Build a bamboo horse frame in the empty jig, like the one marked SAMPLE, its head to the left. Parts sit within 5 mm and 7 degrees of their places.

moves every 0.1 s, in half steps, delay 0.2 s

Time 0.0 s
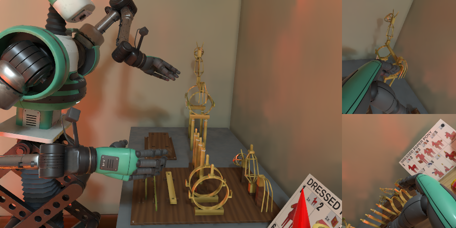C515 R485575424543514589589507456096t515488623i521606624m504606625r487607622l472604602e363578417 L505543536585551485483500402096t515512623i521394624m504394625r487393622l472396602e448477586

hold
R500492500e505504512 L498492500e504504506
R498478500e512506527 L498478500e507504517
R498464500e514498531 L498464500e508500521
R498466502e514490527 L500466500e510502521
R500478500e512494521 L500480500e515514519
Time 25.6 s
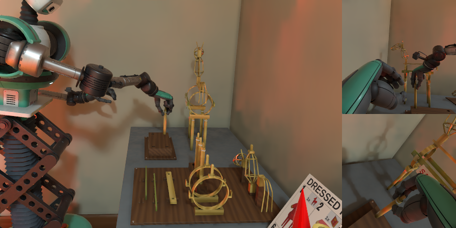C515 R495599603515598512582481554009t515535624i524559625m506558624r490543556l478540553e437545504 L428586613583535456447573458013t515467624i521439625m504439625r488438622l472437609e303563594

R506434446500506498500t500489501i500511500m500512501l501499504
R511450417500508498500t500490501r500497504
R514474397500510498500r500499505l500500503
R515492387500510496500r500499505e502500398
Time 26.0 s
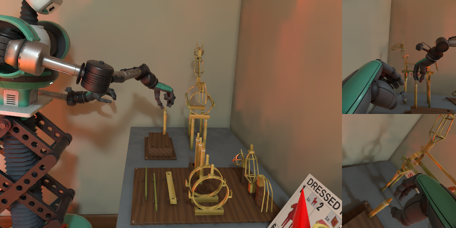C515 R495587597517598512583479552025t515527624i524568625m506567625r490542559l479539555e440541497 L428586613583535456447573458013t515467624i521439625m504439625r488438622l472437609e303563594

R515496385500510496500r500500504l500500502e496498399
R519496385500510496500e490496403
R523498385500512496500r500500501e483498408
R529498388500510496500e479496416
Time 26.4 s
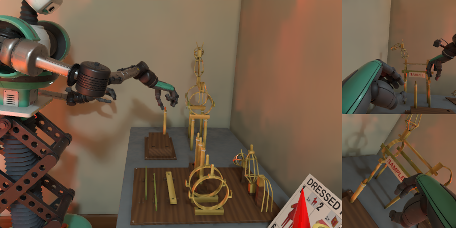C515 R498584576520597512585477546035t515522625i524572625m506572625r490540565l478539558e441540477 L428586613583535456447573458013t515467624i521439625m504439625r488438622l472437609e303563594

R533498390500510498500e476494424
R539496393500510498500e473490430
R543498393500510496500e473490438
R548496395500510496500e474488446
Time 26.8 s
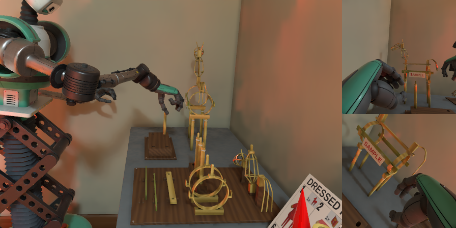C515 R504583553524597511588474540035t515522625i524572625m506572625r490540566l478539559e436539459 L428585613583535456447573458013t515467624i521439625m504439625r488438622l472437609e303563594

R552498398500510496500e478490454
R554496400500510496500e479490460
R554500400500510496500e481492466
R551510408502510496500e484496475
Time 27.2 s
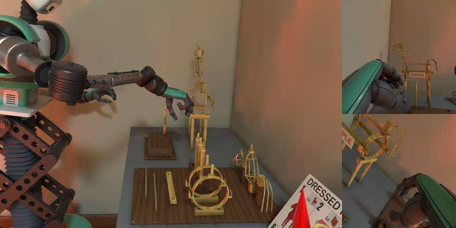C515 R514583531527596509590472533035t515522625i524572625m506572625r490540566l478539559e431537447 L428586613583535456447573458013t515467624i521439625m504439625r488438622l472437609e303563594

R545528417502508496500e487504483
R533550438500506496500
R523564460
R511568483500502500500
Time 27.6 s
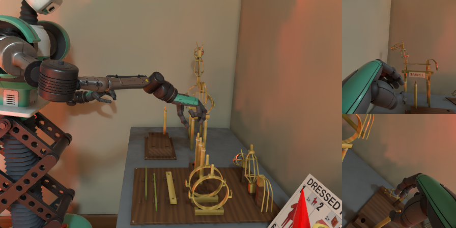C515 R524585513530595508591469527035t515522625i524572625m506572625r490540566l478539559e427537442 L428586613583535456447573458013t515467624i521439625m504439625r488438622l472437609e303563594

R504556494500502500500
R500532498
R500512498
hold
